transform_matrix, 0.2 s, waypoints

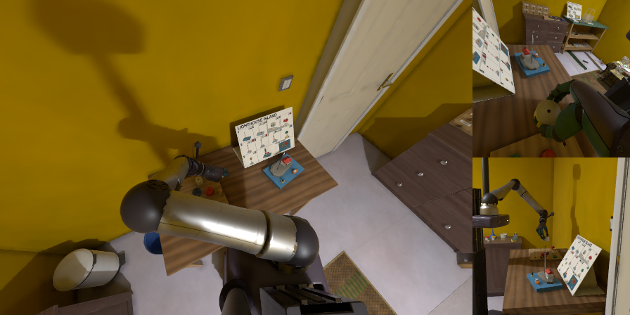R 430 220 1008, 38 -12 -92, -28 -96 1, 47, tips 15 15 125, 24 76 125, 6 77 125, -10 43 56, -22 42 51. Base. Camera 13 153 1752, 56 -3 -83, -5 -100 0
matrix: 0.883 -0.284 0.375 0.430 -0.257 -0.959 -0.121 0.220 0.394 0.010 -0.919 1.008; gripper: 0.047; thumb: 0.015 0.015 0.125; index: 0.024 0.076 0.125; middle: 0.006 0.077 0.125; ring: -0.010 0.043 0.056; little: -0.022 0.042 0.051
base: 0.000 0.000 0.000

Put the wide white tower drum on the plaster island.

matrix: 0.869 -0.330 0.368 0.447 -0.298 -0.944 -0.142 0.149 0.395 0.014 -0.919 1.031; gripper: 0.033; thumb: 0.016 0.034 0.122; index: 0.023 0.067 0.124; middle: 0.006 0.067 0.123; ring: -0.010 0.041 0.057; little: -0.022 0.042 0.050
base: -0.001 0.000 0.000
